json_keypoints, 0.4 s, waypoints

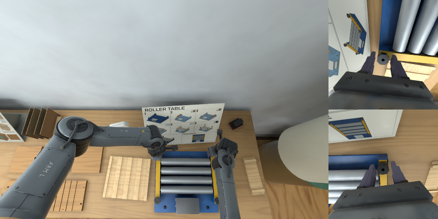R 317 -276 85, -1 0 -100, 15 -99 0, 44. L 318 35 85, 0 0 -100, -100 8 0, 44. Base. Head 0 69. Camera 216 0 1011, 36 0 -93, 0 -100 0
{"right": {"points": [318.0, -276.1, 204.7, 312.4, -244.4, 84.8, 322.3, -307.5, 84.6]}, "left": {"points": [317.9, 35.0, 205.2, 286.1, 37.5, 85.2, 349.8, 32.6, 85.3]}, "base": [0.0, 0.0, 0.000], "head": [0.001, 1.198]}

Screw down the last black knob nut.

{"right": {"points": [318.2, -275.8, 210.2, 312.9, -243.9, 90.3, 322.4, -307.1, 90.1]}, "left": {"points": [318.3, 34.3, 211.0, 286.5, 37.0, 91.0, 350.2, 31.7, 91.1]}}
